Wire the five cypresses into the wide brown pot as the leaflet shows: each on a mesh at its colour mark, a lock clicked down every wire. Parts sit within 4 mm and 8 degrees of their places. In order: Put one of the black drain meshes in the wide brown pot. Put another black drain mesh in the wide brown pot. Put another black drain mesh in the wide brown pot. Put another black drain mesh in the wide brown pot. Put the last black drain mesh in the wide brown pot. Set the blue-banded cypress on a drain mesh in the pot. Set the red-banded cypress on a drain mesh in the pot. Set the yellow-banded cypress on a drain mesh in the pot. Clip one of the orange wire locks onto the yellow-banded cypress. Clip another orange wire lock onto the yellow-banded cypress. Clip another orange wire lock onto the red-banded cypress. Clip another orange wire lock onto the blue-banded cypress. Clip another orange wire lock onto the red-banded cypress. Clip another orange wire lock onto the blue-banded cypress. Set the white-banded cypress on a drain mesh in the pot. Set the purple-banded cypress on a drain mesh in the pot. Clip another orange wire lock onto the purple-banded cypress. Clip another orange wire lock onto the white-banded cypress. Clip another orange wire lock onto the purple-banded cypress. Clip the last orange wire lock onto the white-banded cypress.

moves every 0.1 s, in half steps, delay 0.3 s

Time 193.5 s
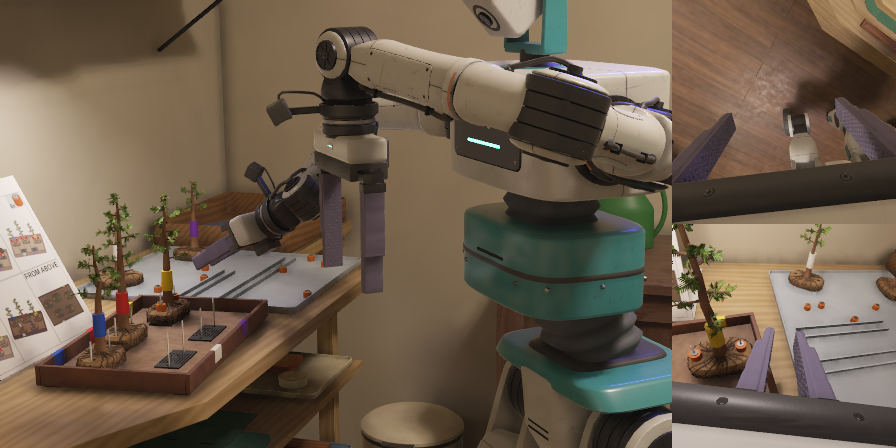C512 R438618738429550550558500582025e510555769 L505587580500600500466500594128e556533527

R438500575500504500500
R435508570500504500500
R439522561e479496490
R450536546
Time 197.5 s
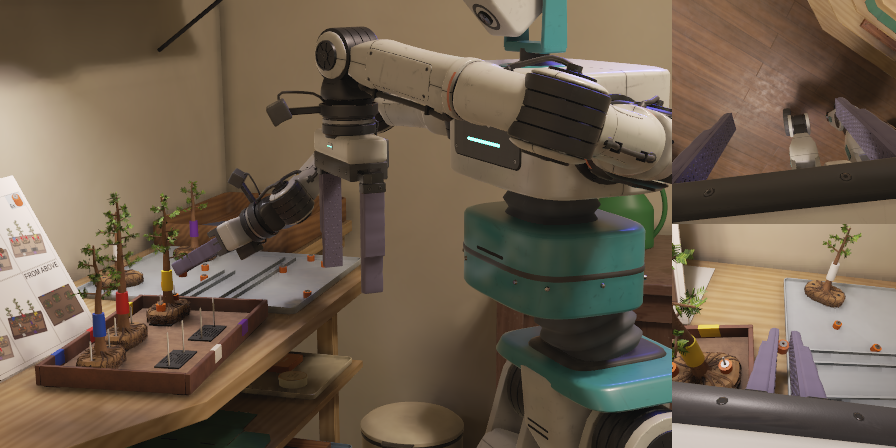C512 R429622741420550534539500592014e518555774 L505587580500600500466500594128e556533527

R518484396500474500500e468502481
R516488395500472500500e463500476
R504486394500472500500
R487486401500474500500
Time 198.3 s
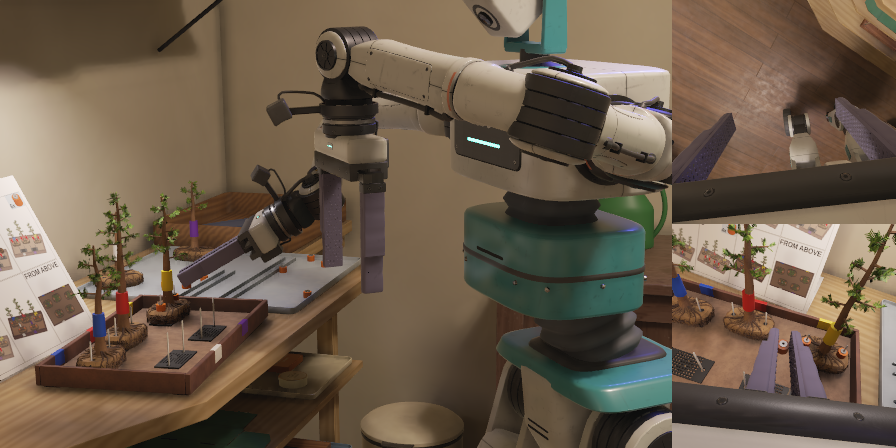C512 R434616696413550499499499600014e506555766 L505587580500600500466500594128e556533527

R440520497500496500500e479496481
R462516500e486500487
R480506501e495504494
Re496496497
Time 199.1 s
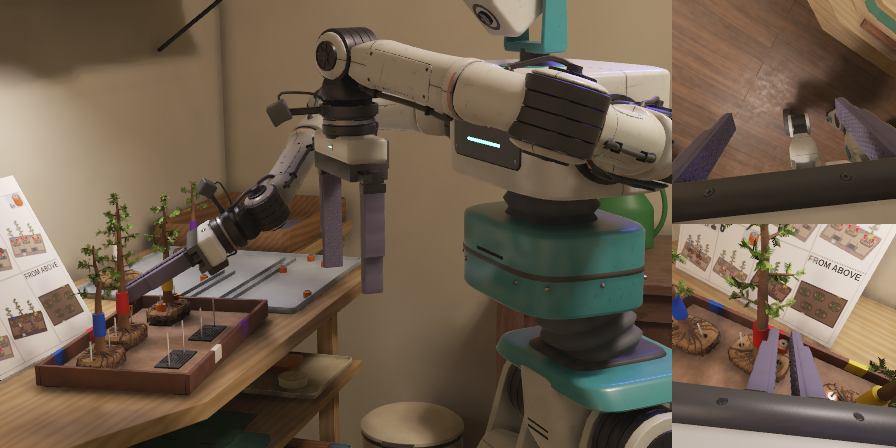C512 R413621690414549488487500599014e499555760 L505588580500600500466500594128e556533527

R498510501
R498518501
R500526500
R500532500
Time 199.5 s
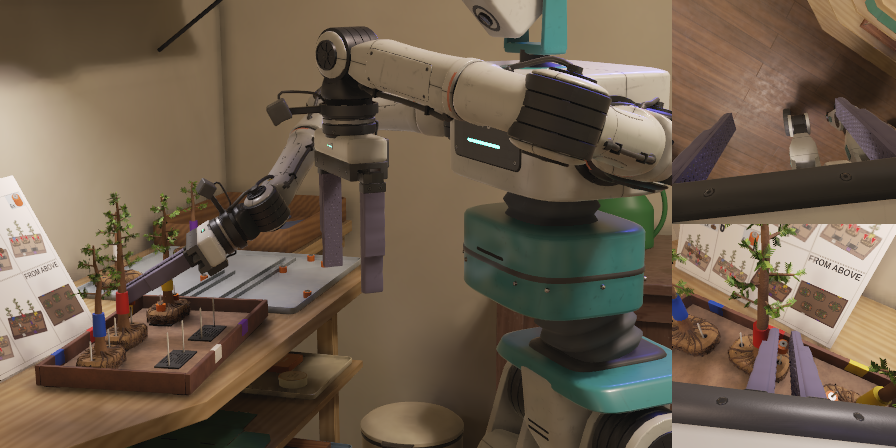C512 R413621690414549489487500599014e499555760 L505587580500600500466500594128e556533527

R498542501
R500536500
R503532501
R504542500
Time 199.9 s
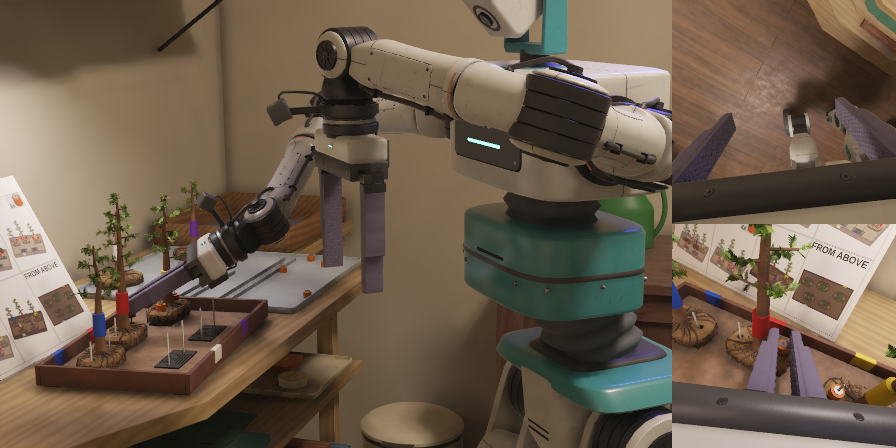C512 R413627690414549489487500599014e498557758 L505587580500600500466500594128e556533527

R505552502
R505554502
R507552501
R505544502
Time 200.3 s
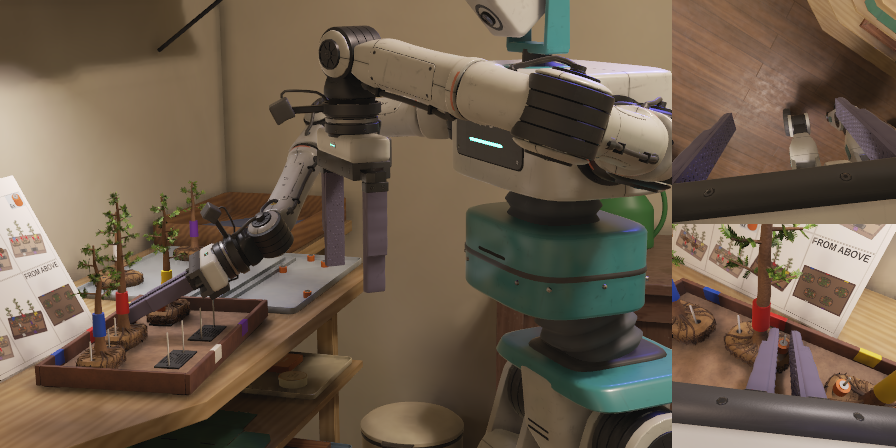C512 R413630690412546489487499599015e497560757 L505587580500600500466500594128e556533527

R505534502
R504520500
R503504501
R502496499
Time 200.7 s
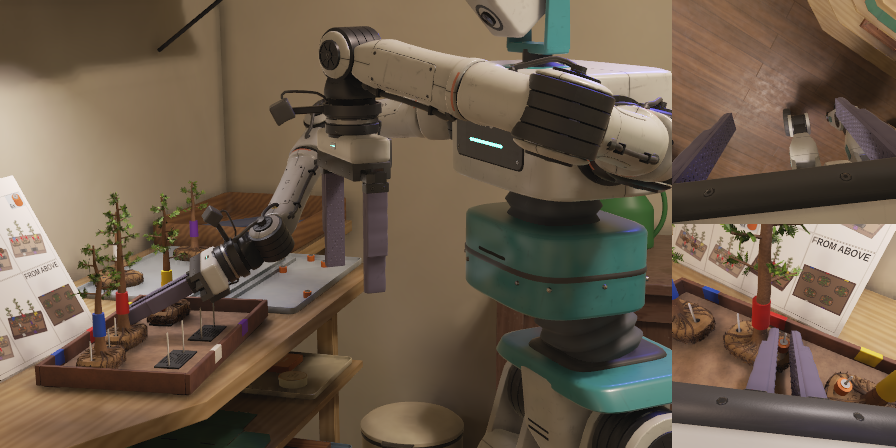C512 R413630690411545489487500599014e497561757 L505587580500600500466500594128e556533527

R502492499e497484499
Re497486499
hold
hold
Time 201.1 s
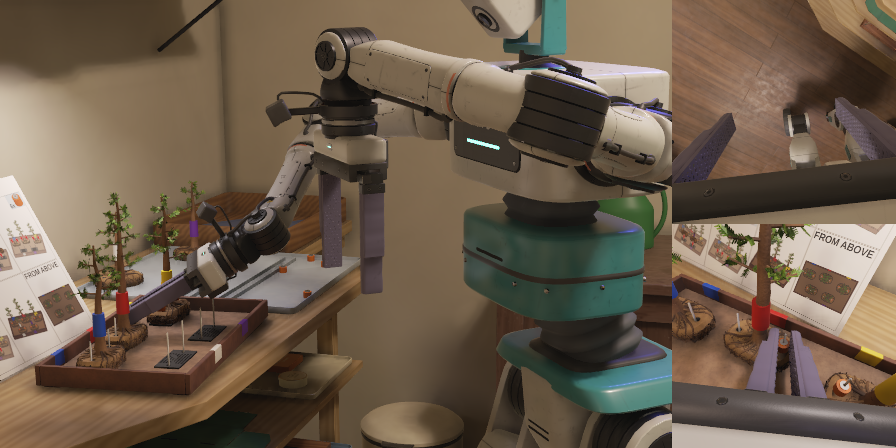C512 R413630690414549489487500599014e498560757 L505587580500600500466500594128e556534527

R502494499500500500510
R502498499500500500506
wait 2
R501500502
hold
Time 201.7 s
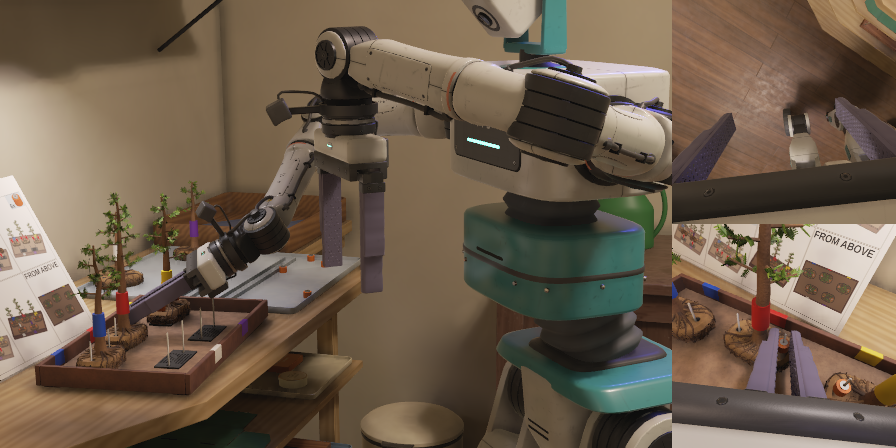C512 R413630690414550489487500599014e497559757 L505587580500600500466500594128e556533527

hold
hold
R520486503
R543472509500500500505
R560464525498504501500
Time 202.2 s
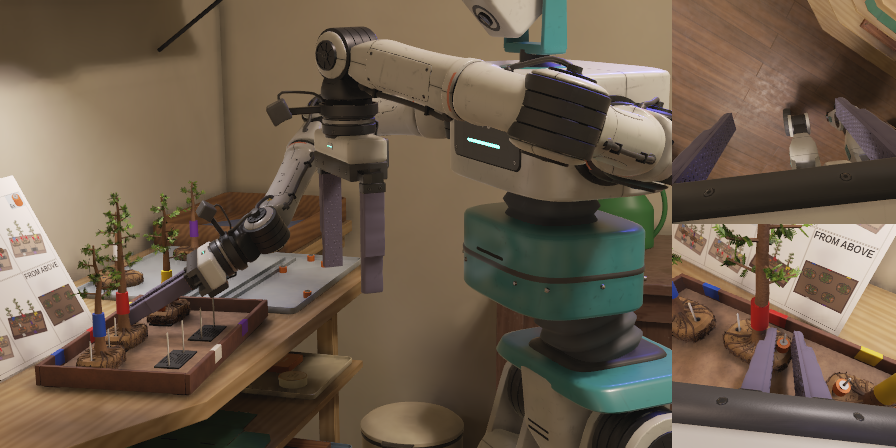C512 R413630690414550489487500599020e497558757 L505587580500600500466500594128e556533527

R570462545499510503500
R569470563501516502500
R560480581501520502500
R546488593499522503500
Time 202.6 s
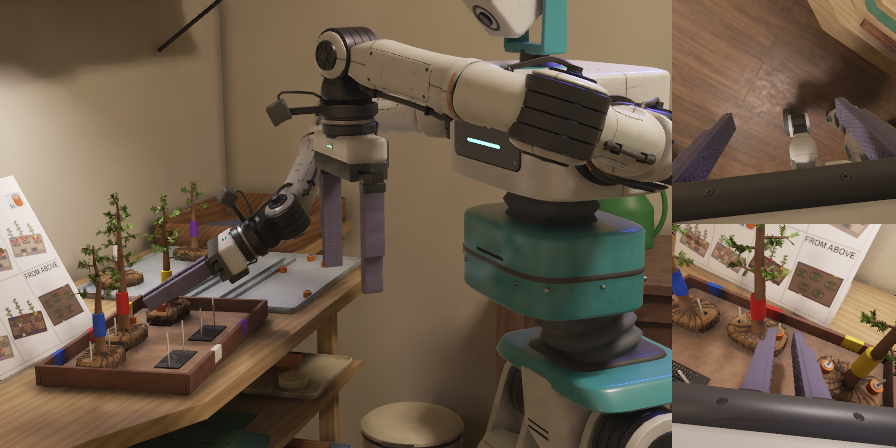C512 R424624694414549490489500599020e503557763 L505587580500600500466500594128e556533527

R534492602499522503500
R520492604501522502500
R508494606501522502500
R494494607501520502500
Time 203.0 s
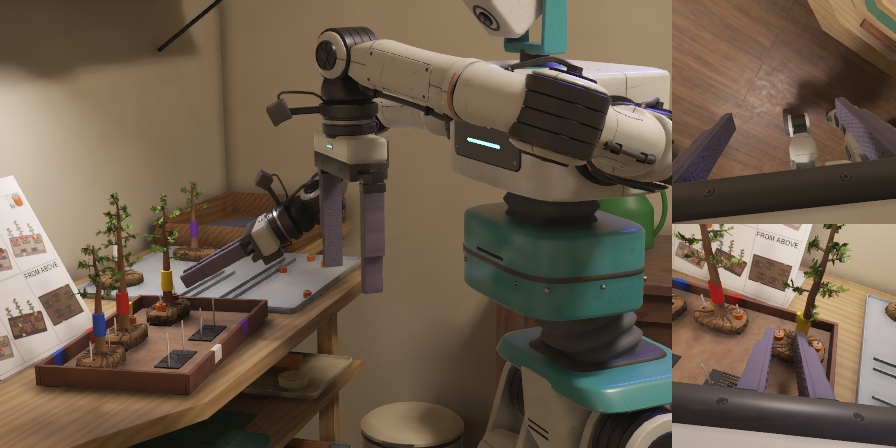C512 R436620713412548503504500600025e517555773 L505587580500600500466500594128e556533527

R485494607501520502500
R475494605501522502500e534496509
R467494602501522502500e520500503
R460494597501522502500e504502500
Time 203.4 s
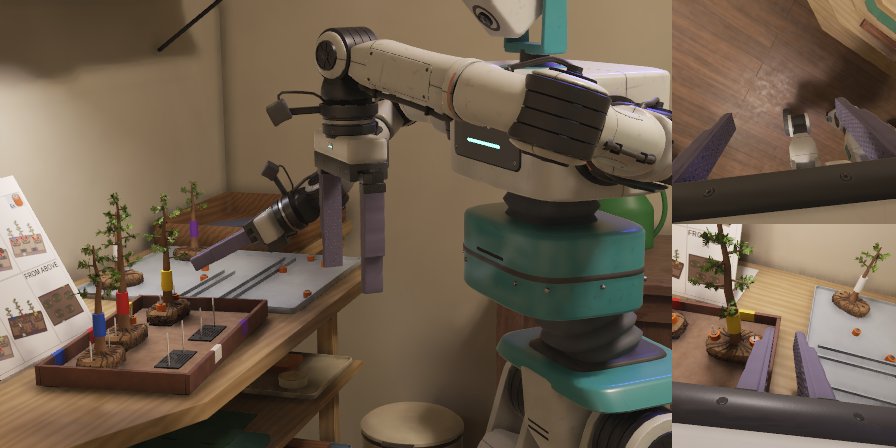C512 R436618737413547517520500598025e531552780 L505587580500600500466500594128e556533527

R455496595502522504500e491502496
R448500592502520504500
R446506587501518502500
R446520573501514502500
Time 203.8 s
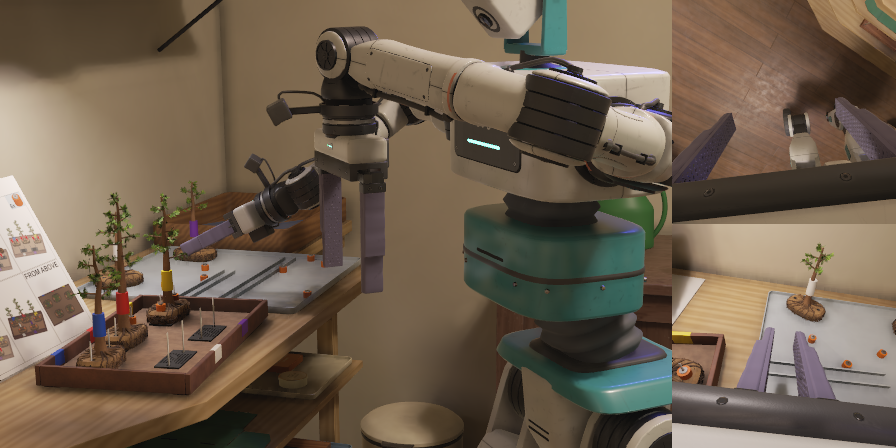C512 R429617759417545532536500593025e536552781 L505587580500600500466500594128e556534527

R451534557500510500500
R466538534500504500500
R481532512
R493520504
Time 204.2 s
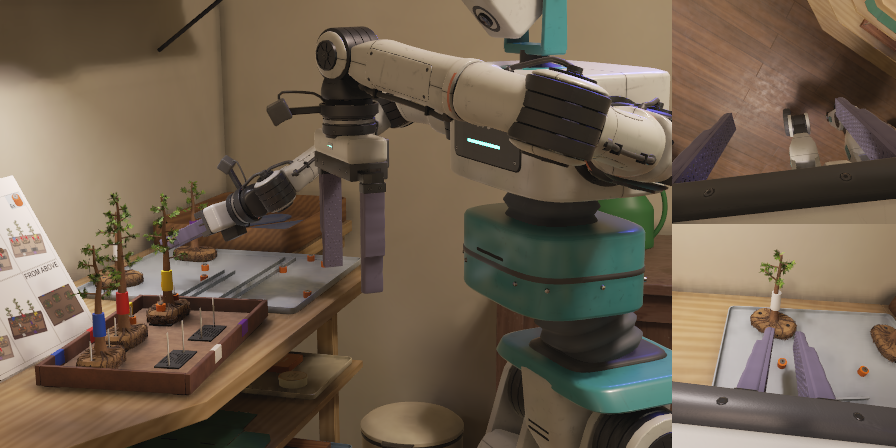C512 R417620777421544542547500588025e529553779 L505587580500600500466500594128e556534527

hold
hold
R501500497
hold
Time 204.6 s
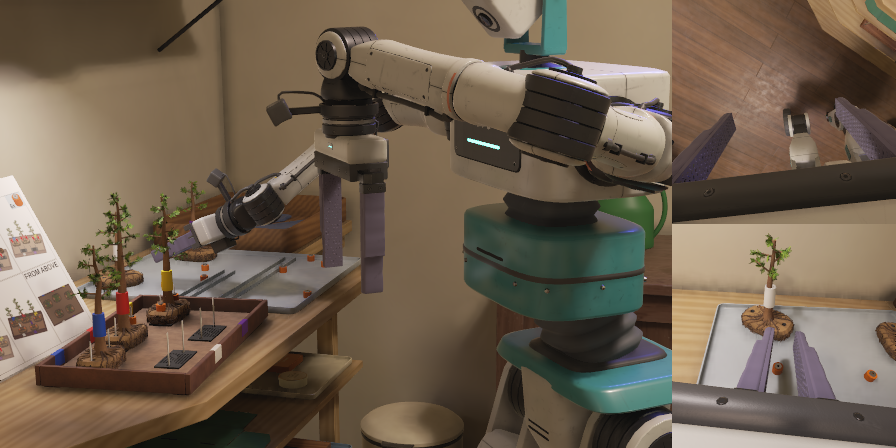C512 R413625781421544543548500588025e523554777 L505587580500600500466500594128e556534527

hold
R499508498
R499518498
R502530499
R502540499
R499542498e473506487
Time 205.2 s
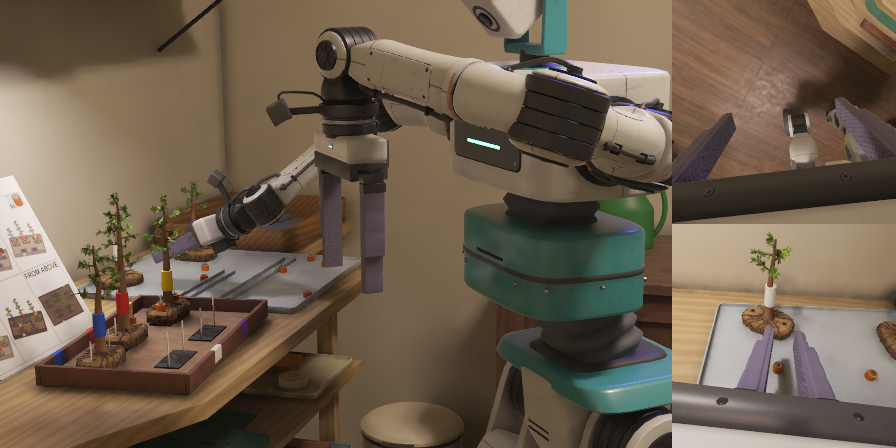C512 R413626781421544543548500588025e523554777 L505587580500600500466500594128e556534527

R500536500e476502488
R500522500e486504491
R500512500
R502506499
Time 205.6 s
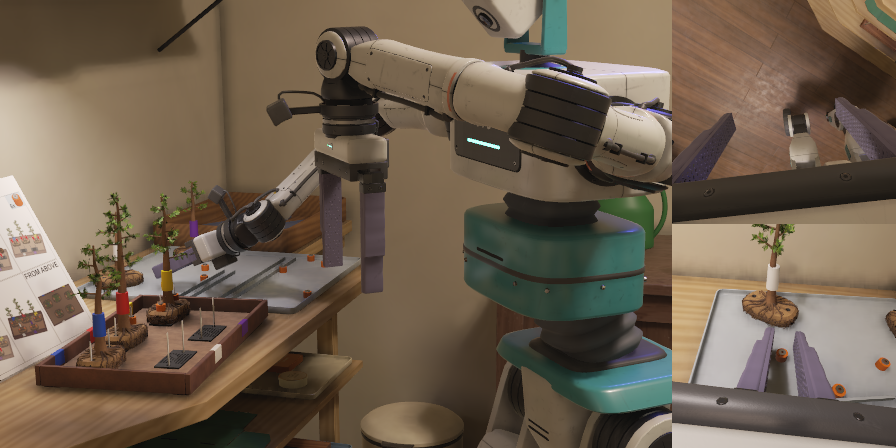C512 R413634780421544543548500588025e519556774 L505587580500600500466500594128e556533527

R500500500
hold
R501500502500500500475
hold
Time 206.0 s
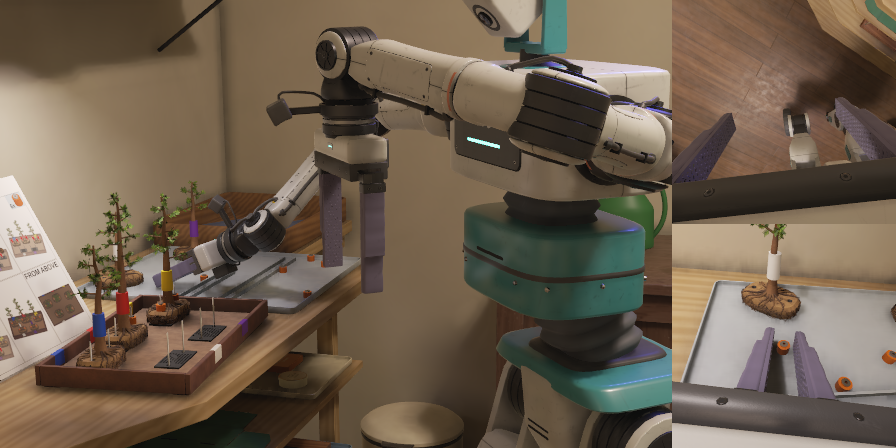C512 R413638780421544543548500588025e516557773 L505587580500600500466500594128e556533527

R500500500
hold
hold
hold
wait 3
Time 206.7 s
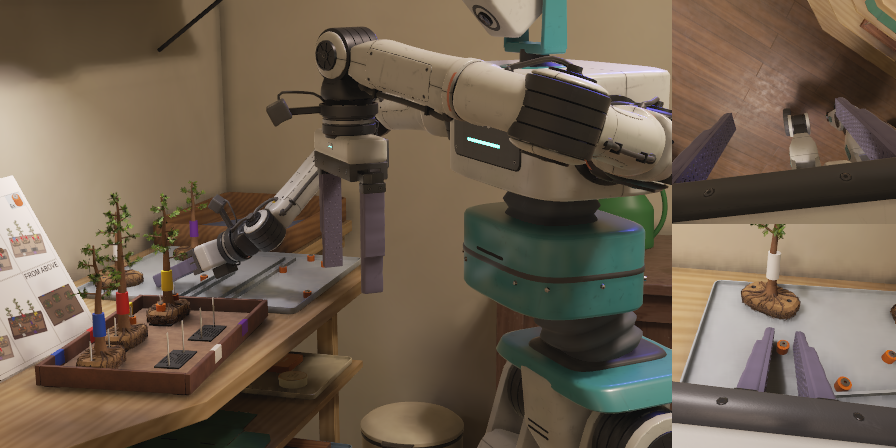C512 R413637780421544543548500588022e517557773 L505587580500600500466500594128e556533527

hold
R506478495
R517456485
R537450463500494500500
R556458439500488500500
R565470426500482500500
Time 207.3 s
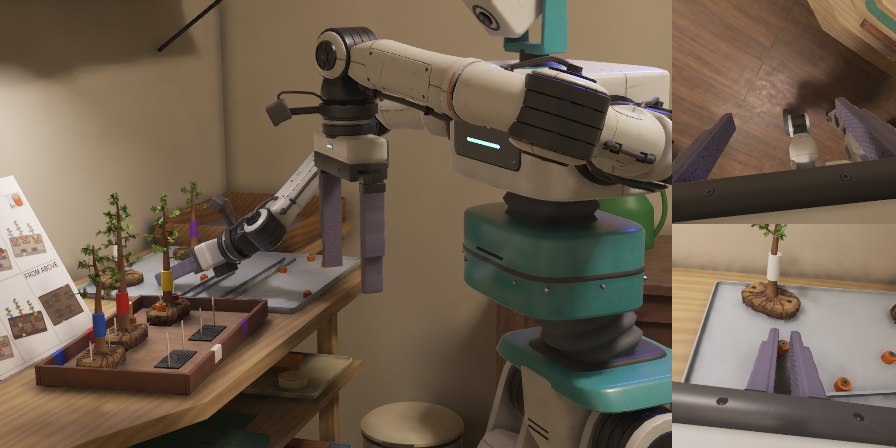C512 R413636780421544543548500588014e518556774 L505587580500600500466500594128e556533527

R568480418501476502500
R566488414501472502500
R565492412500470500500e546492515
R562492407500470500500e539494509
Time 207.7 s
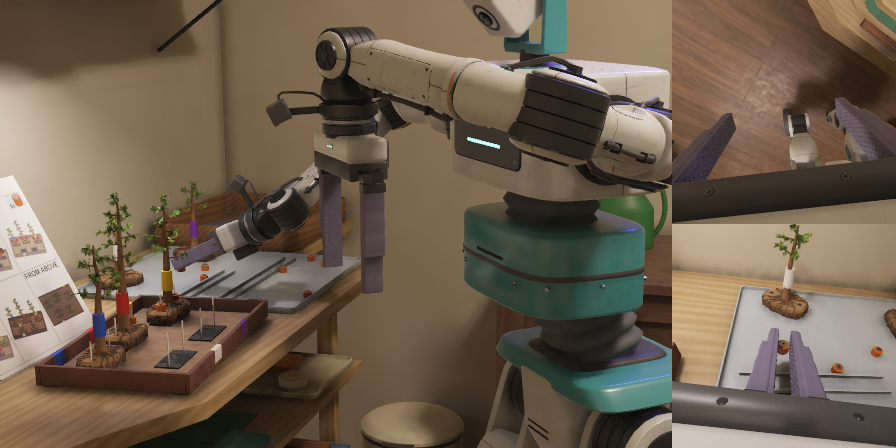C512 R425626768418544536540500591014e529553779 L505587580500600500466500594128e556533527

R558492403500470500500e526494507
R550494400500472500500e511496503
R542492399500472500500e498500501
R535492394500470500500e486502498
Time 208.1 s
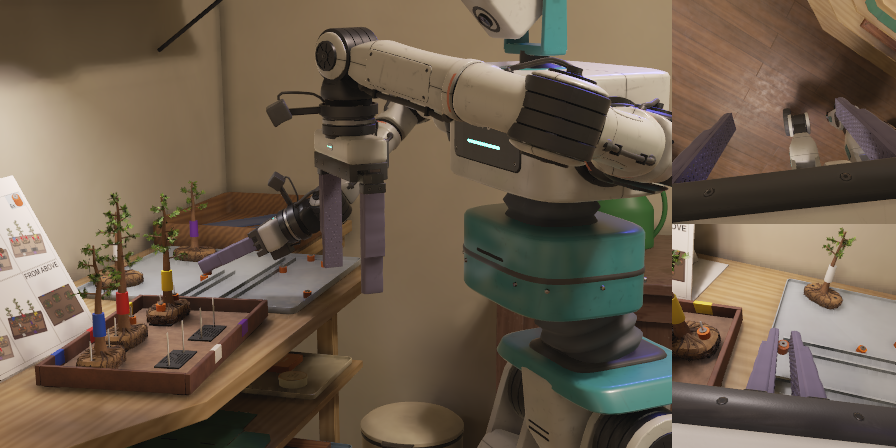C512 R439624748412543518520500598014e539551782 L505587580500600500466500594128e556534527

R524492391499470498500e471506492
R512492388499470498500e456512489
R498490388500472500500
R484490391500472500500
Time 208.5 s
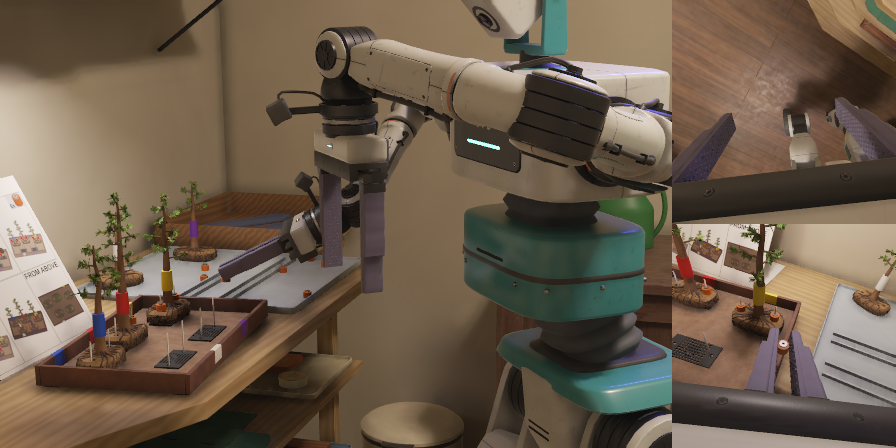C512 R449622725410543498498500600014e539551782 L505587580500600500466500594128e556533527

R470488394500470500500
R453488400498470501500
R442488409498472501500e437502470
R432492416500472500500
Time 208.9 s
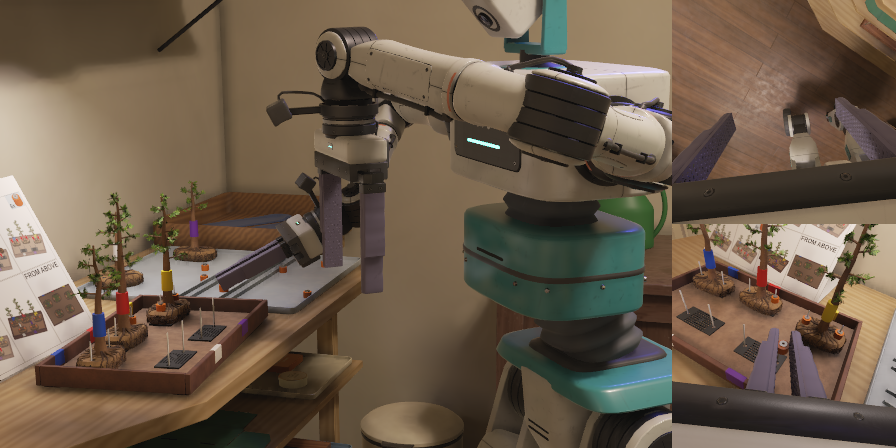C512 R449619701413544479476499597014e527554778 L505587580500600500466500594128e556533527

R425494424500472500500
R421498430499472498500
R419500434500476500500
R422508441500484500500e440500445
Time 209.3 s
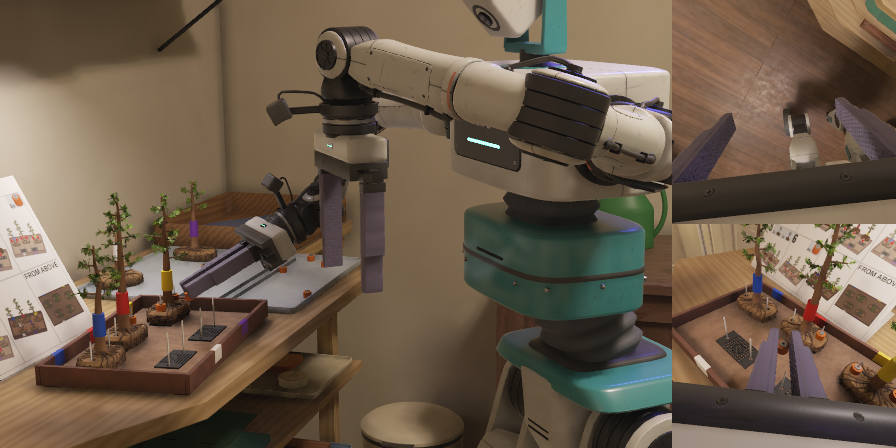C512 R437617680419543460455499589014e513555771 L505587580500600500466500594128e556533527

R430516448500492500500e443500442
R447518462500496500500e457504452
R466516477e475508468
R484508490e491510487
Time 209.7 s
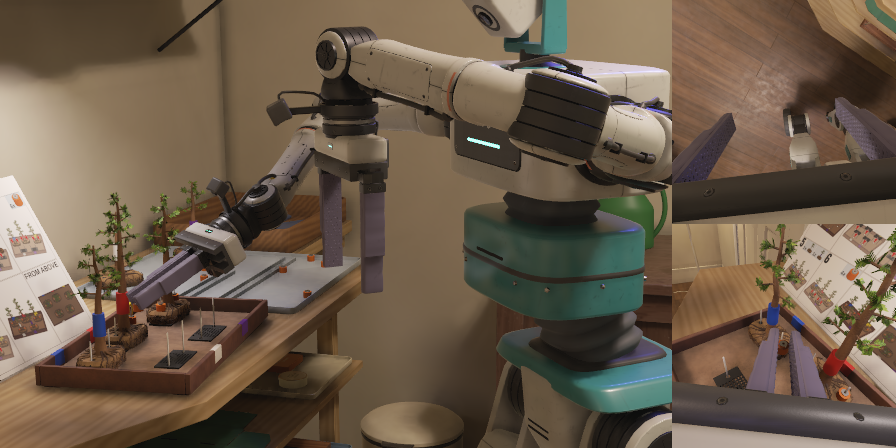C512 R419618665428543446440500580014e500555760 L505587580500600500466500594128e556533527

Re499504498
hold
hold
R499504503
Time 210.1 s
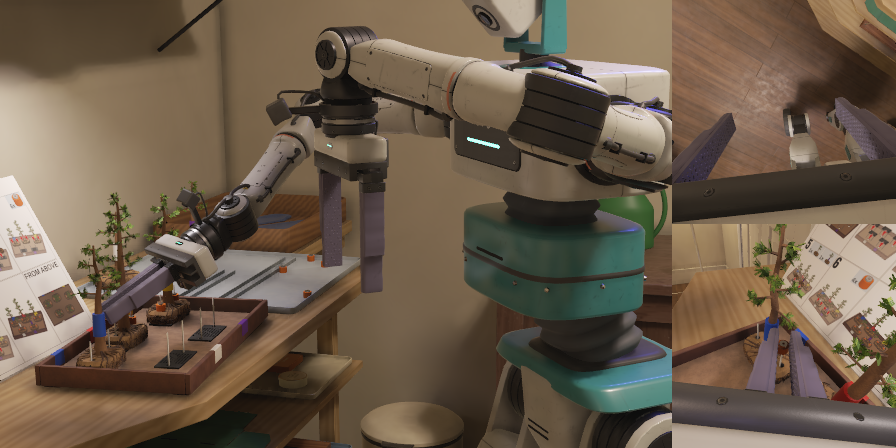C512 R411620658429543445438500579014e494557753 L505587580500600500466500594128e556533527

R499510503
R498518501
R500524500
R501532502
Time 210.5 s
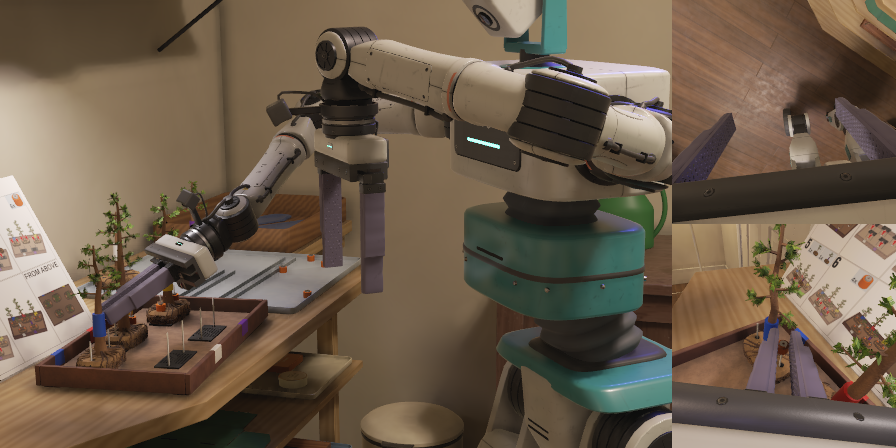C512 R411621659429544445439500579014e494557753 L505587580500600500466500594128e556533527

R501536502
R501538502
R502536504
R503540505
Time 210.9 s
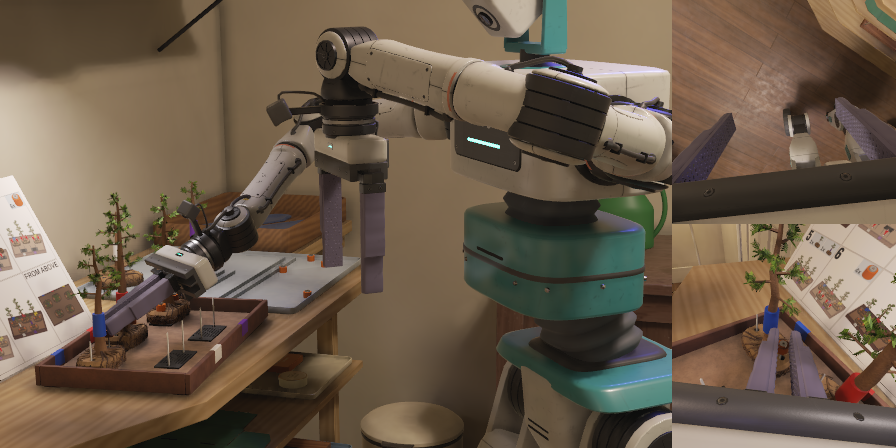C512 R411626659429543445438500579014e494561752 L505587580500600500466500594128e556533527

R503550505
R505556506
R505552506
R505548506
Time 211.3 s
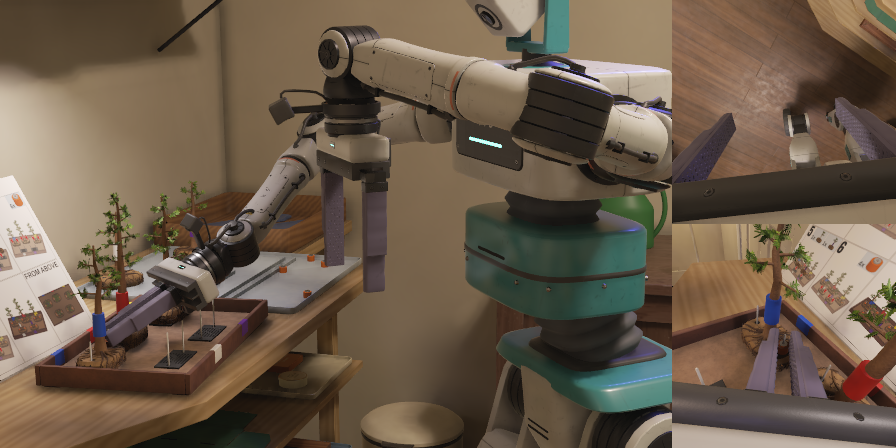C512 R411629658428540444438500579014e495567752 L505587580500600500466500594128e556533527

R503538505
R503522505
R502508504e488468495
R501500502e492474497
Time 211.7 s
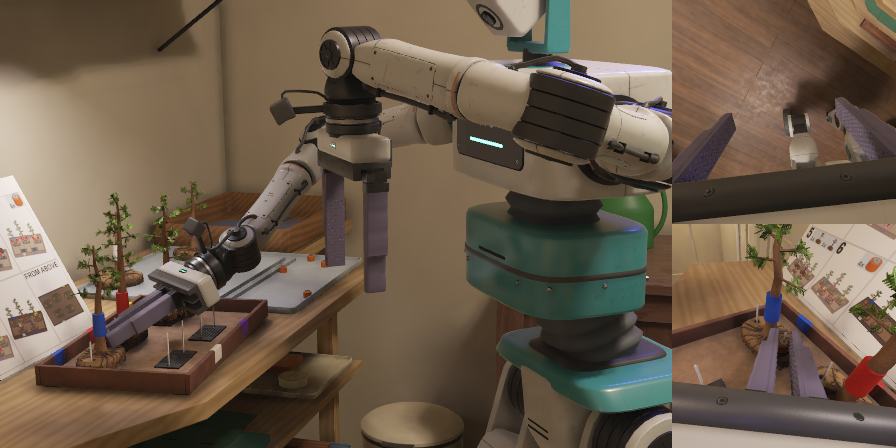C512 R411630658427539444439499579014e495568752 L506587580500600500466500594128e556533527

R501496502e495482498
R501494502e497488499
hold
hold
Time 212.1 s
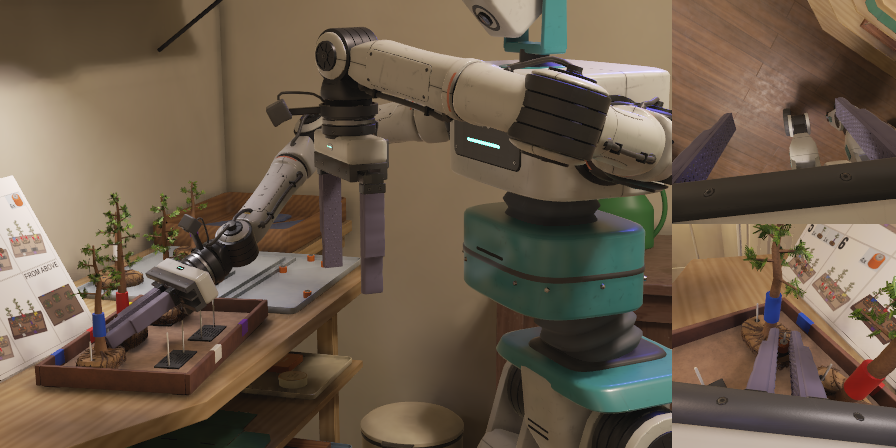C512 R411630658429543445439500579014e494564751 L505587580500600500466500594128e556533527

hold
R501496502500500500510
R501498502500500500506
hold
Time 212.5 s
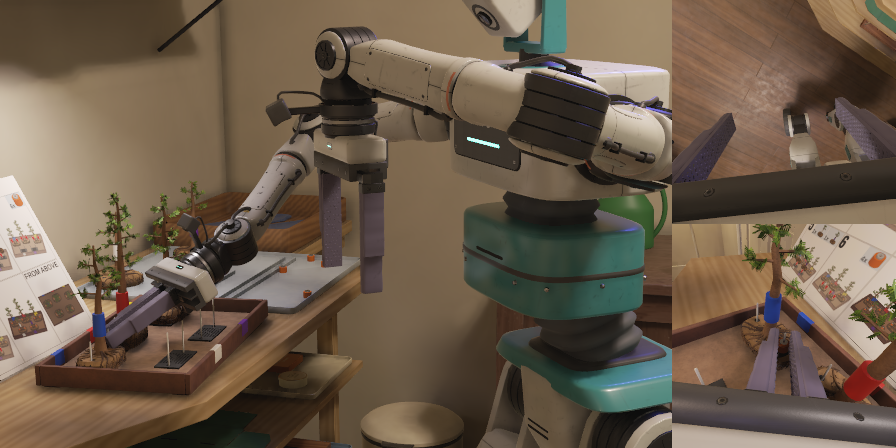C512 R411630658429543445439500579014e493563751 L505587580500600500466500594128e556533527

hold
hold
R498500501
hold
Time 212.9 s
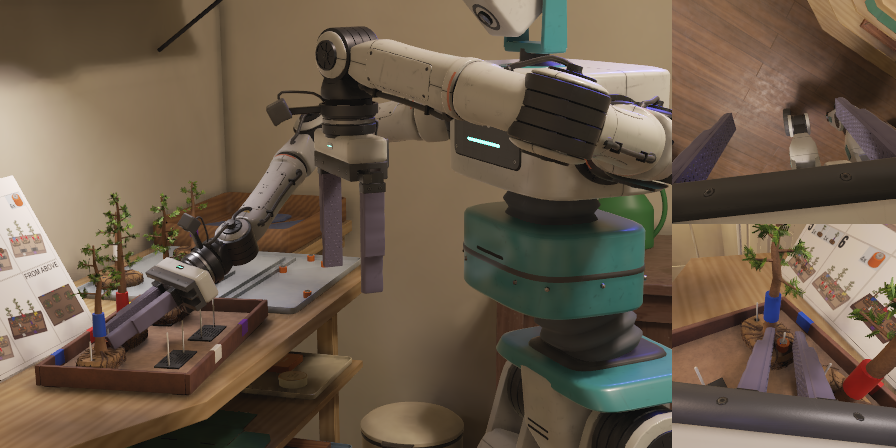C512 R411630659429543445439500579024e494564751 L505587580500600500466500594128e556533527

R500500500
hold
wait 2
R516486514
R534472530500502500505
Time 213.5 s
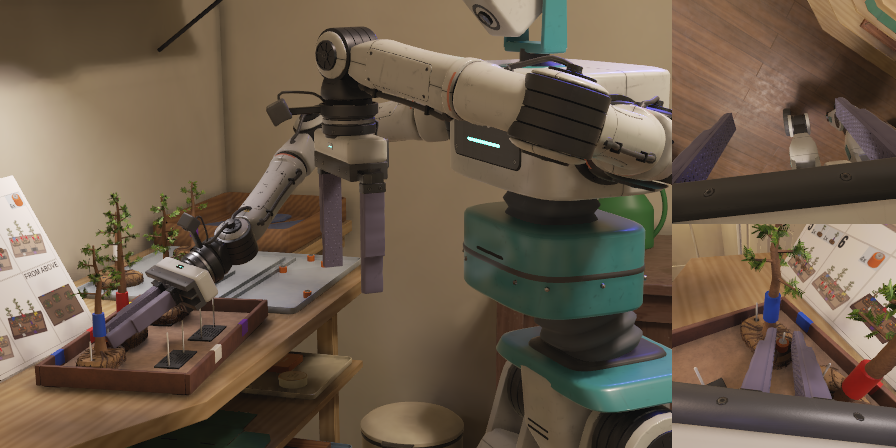C512 R411630659429543445439500579020e494563751 L505587580500600500466500594128e556533527

R549466551500506500500
R556466570500512500500
R556474586502522499500
R552484592502528499500
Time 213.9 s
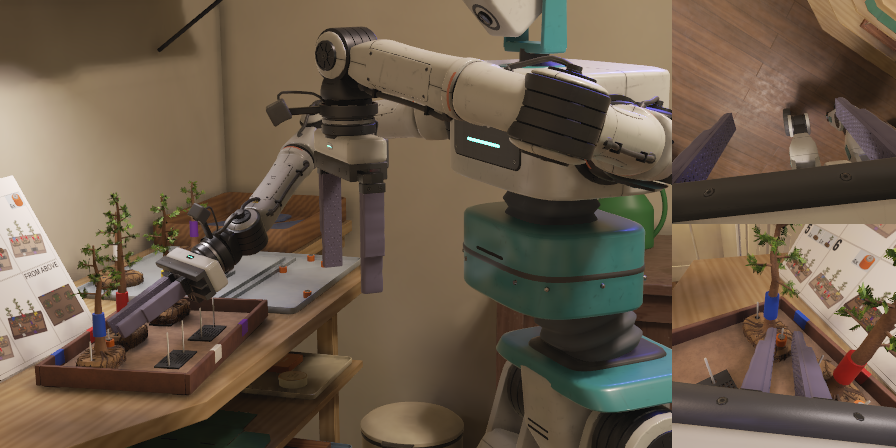C512 R416626663428543446440500580022e496561756 L505587580500600500466500594128e556533527

R546490598499532498500
R542492602499534498500
R538494604502534499500
R535496608502534499500
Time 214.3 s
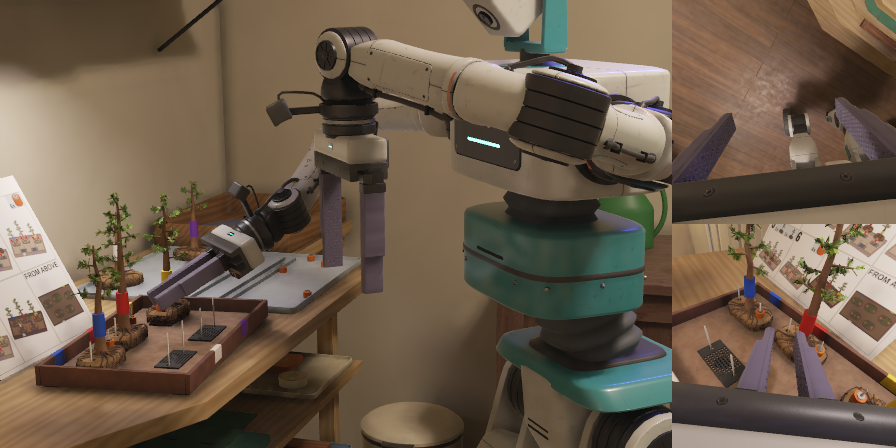C512 R428621683420544459455500589025e510557769 L505587580500600500466500594128e556533527

R529496609499536498500
R524496611499536498500
R519498612501534497500e557488518
R518498612502534499500e556494516 Le500502500
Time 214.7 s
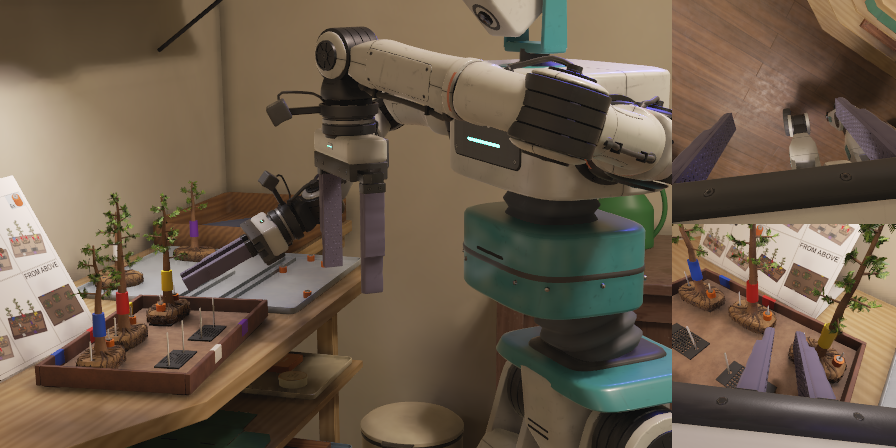C512 R436619706413545482479500598025e524554777 L505587580500600500466500594128e556533527

R513496613502534499500
R509494613499534498500
R505498614499536498500
R501496614501536497500
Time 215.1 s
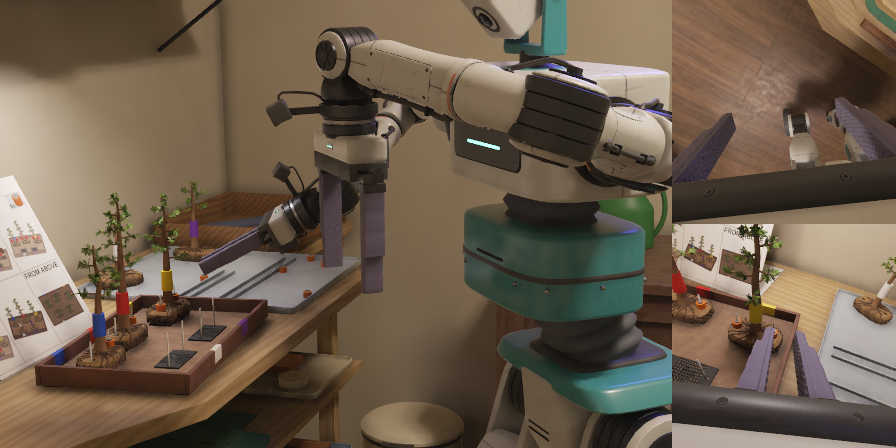C512 R441618731412546505506500600025e537551781 L505587580500600500466500594128e556534527

R497496612501534497500
R495496613500534500500
R491496613500534500500
R487496610499534498500e496508500
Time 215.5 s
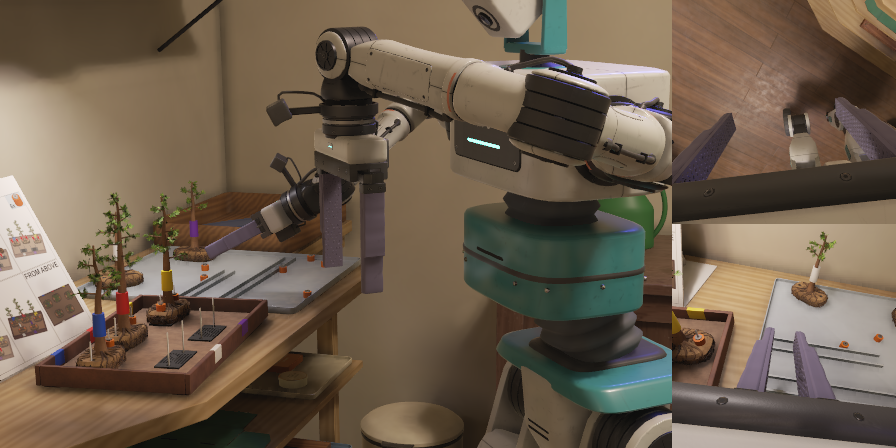C512 R441617757417548528532500595025e545549783 L505587580500600500466500594128e556534527

R484498608499534498500e486512498
R481500607499534498500
R475502605499532498500
R472508602500528500500
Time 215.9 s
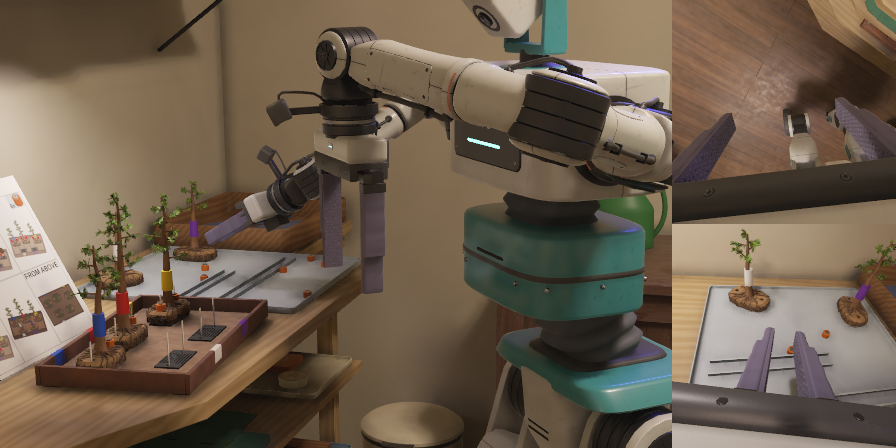C512 R439617782427549548556500583025e546549783 L505587580500600500466500594128e556534527

R470520590500520500500
R471532574500510500500
R479536547
R487532523
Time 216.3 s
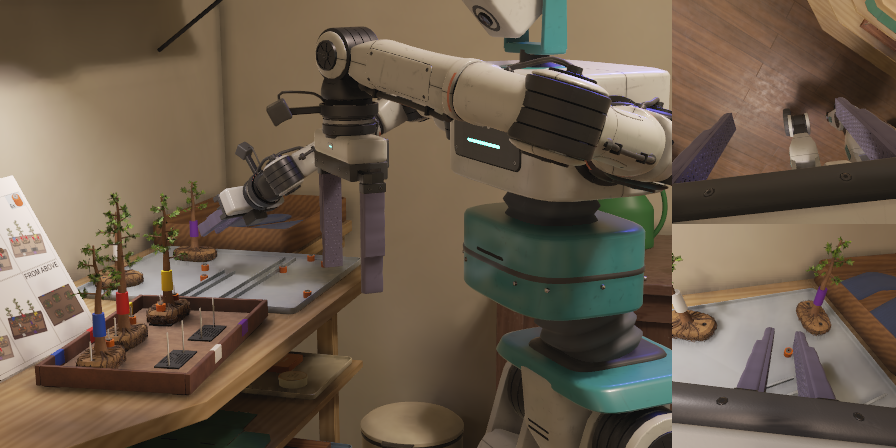C512 R433618805440550563573500568025e539550782 L505587580500600500466500594128e556533527

R494520505500500500500
hold
hold
hold
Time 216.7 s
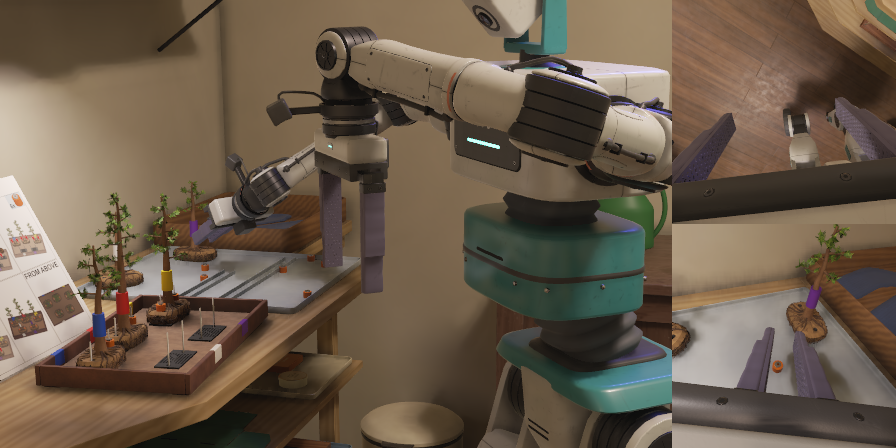C512 R429625814442550565575500566025e532552780 L505587580500600500466500594128e556533527

R500508500
R500518500
R502530499
R501540497
R501542497
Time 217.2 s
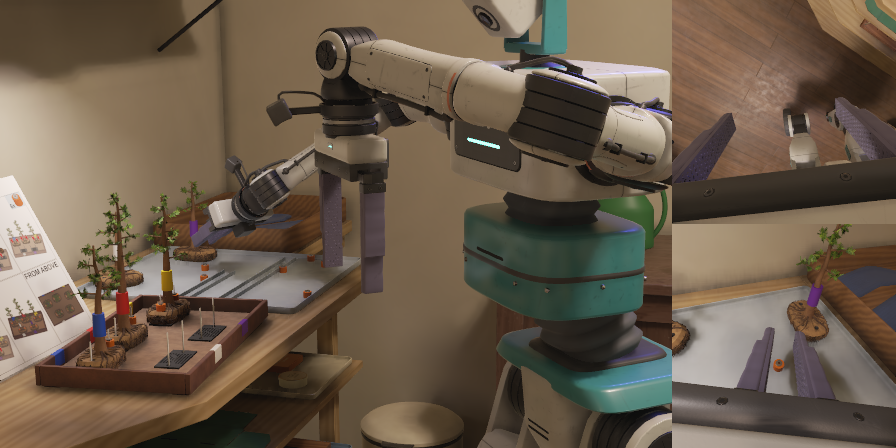C512 R429626814442550565575500566025e531552780 L505587580500600500466500594128e556533527

R499536498
R501522502
R500512500
hold
